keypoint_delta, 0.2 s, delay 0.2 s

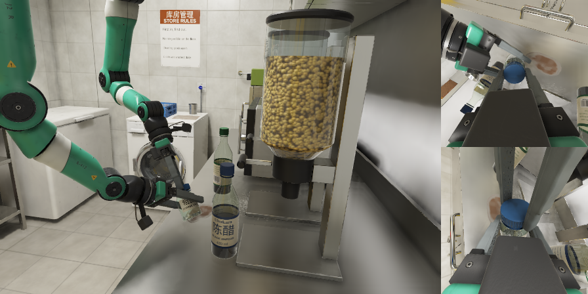R -71 368 713, 71 45 53, 69 -59 -43, 55. L -103 323 723, 42 80 -43, 1 46 89, 46. Base. Camera 431, 1 27 96, 100 -3 0

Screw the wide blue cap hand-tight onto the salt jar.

R498499501504496498492509508 L498502501503495495495509511 B500500500
